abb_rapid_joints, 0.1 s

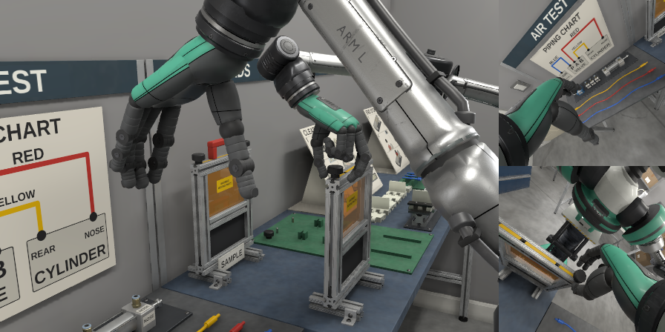R joints 110 2 -92 62 138 -115 -115, 395 44 275, -1 1 -100, -100 -9 1, 36, tips 15 21 125, 24 72 126, 6 72 126, -10 40 66, -22 39 59. L joints 8 78 42 109 84 -101 12, 381 459 357, -1 0 -100, -100 0 1, 96, tips 15 12 123, 21 -106 124, 4 -106 125, -13 -107 122, -28 -104 102. Torso joints 294. Base. Camera 105 806 465, 51 -83 -21, -85 -52 -2
T_ROB_R: MoveAbsJ [110.2,2.0,-92.1,62.0,138.4,-115.0,-115.3], vmax, fine, tool0;
T_ROB_R: g_MoveTo 35.8;
T_ROB_R: Set_thumb [15.3,21.2,124.5];
T_ROB_R: Set_index [24.1,71.7,125.9];
T_ROB_R: Set_middle [6.1,72.3,125.8];
T_ROB_R: Set_ring [-9.8,40.0,66.0];
T_ROB_R: Set_little [-21.8,39.4,59.2];
T_ROB_L: MoveAbsJ [8.3,78.4,41.9,109.4,83.7,-101.4,11.7], vmax, fine, tool0;
T_ROB_L: g_MoveTo 96.0;
T_ROB_L: Set_thumb [15.0,12.0,123.1];
T_ROB_L: Set_index [21.1,-105.7,124.2];
T_ROB_L: Set_middle [4.0,-106.2,125.3];
T_ROB_L: Set_ring [-12.6,-106.9,121.5];
T_ROB_L: Set_little [-28.1,-104.4,102.2];
Set_torso [293.8];
Set_base [0.0,0.0,0.0];

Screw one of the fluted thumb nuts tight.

T_ROB_R: MoveAbsJ [118.2,-2.5,-104.4,59.2,145.6,-115.6,-130.2], vmax, fine, tool0;
T_ROB_R: g_MoveTo 36.0;
T_ROB_R: Set_thumb [15.2,21.5,124.5];
T_ROB_R: Set_index [24.1,71.6,125.9];
T_ROB_R: Set_ring [-9.8,40.1,66.5];
T_ROB_R: Set_little [-21.4,39.5,58.4];
T_ROB_L: MoveAbsJ [8.4,78.4,42.0,109.5,83.6,-101.4,11.8], vmax, fine, tool0;
Set_torso [295.2];
Set_base [0.1,0.0,0.0];
